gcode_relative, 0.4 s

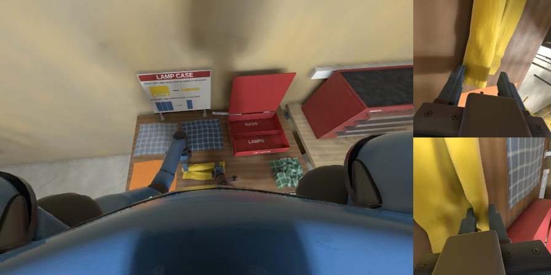R 331 -99 30, 71 0 -71, 71 0 71, 24. L 347 101 49, -49 -1 -87, -87 0 49, 58. Base. Head -6 63. Camera 93 -6 920, 45 -5 -89, -10 -99 0

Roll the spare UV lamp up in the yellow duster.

T1 G91 G1 X0.0 Y0.0 Z0.0 A0.0 B0.0 C0.0 S15.9
T2 G91 G1 X-4.8 Y0.1 Z-13.5 A-0.3 B14.0 C0.0 S52.8
